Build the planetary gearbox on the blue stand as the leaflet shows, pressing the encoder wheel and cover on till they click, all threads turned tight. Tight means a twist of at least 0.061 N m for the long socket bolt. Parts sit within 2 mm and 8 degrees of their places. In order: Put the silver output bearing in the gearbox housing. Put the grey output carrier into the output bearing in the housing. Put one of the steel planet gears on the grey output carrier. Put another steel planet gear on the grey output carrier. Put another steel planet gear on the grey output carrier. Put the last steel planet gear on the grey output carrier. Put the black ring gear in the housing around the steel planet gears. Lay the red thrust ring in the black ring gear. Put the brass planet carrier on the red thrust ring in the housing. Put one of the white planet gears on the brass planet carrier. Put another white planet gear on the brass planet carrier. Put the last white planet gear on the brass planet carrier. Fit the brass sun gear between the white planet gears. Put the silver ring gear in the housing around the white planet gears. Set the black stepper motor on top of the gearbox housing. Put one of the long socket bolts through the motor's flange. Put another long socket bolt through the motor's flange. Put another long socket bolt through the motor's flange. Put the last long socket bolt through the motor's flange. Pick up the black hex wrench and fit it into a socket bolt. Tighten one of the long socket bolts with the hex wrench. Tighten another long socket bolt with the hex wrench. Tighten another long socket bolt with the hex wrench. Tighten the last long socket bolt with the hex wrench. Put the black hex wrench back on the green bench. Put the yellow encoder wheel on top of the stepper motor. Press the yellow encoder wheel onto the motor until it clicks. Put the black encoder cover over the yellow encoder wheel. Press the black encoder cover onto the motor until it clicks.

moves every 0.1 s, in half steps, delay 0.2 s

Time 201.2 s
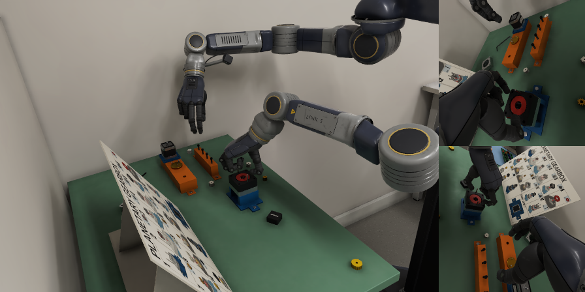C529 R475610491500600500485500401068t515505625i524588625m506588625r490540566l479539560e548563541 L504631450499600496595499468027t516482607i517424608m506456569r490459561l479460555e575583379

L502498500r500500502
Lr500500502l500500502
Ri500501500m500499500 Lr500500502
Rt500496500i498506500m499487496 Lr500500502l501500502
Rt500490500i495512500m499466480 Ll501500501
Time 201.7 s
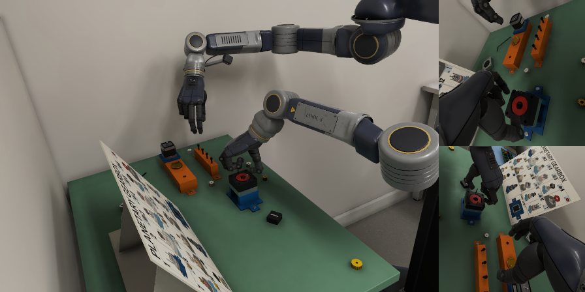C529 R475610491500600500486500401068t515505625i524588625m506588625r490540566l479539560e548563541 L504631450500600496595499468027t516482607i516424608m506456574r490459563l478460557e575582378

Rt500486499i494514499m499461462 Lr500501501
Rt501488498i494510498m500472460 Lr500501501l500501501
Rt500493498i496505498m500491473
Rm501497490
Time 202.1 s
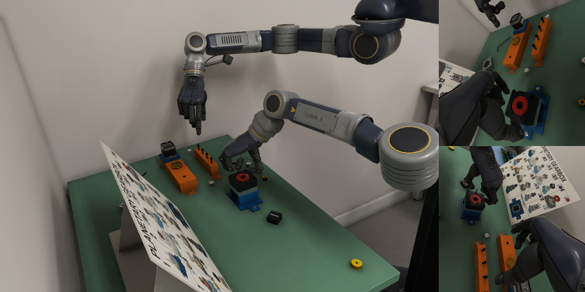C529 R475610491500600500486500401067t515495624i519600625m505554604r490540566l479539560e548563541 L504631450500600496595499468027t516482607i516424608m506456574r490459565l479460559e575582378

Rm501499494
Rt500499500
hold
hold
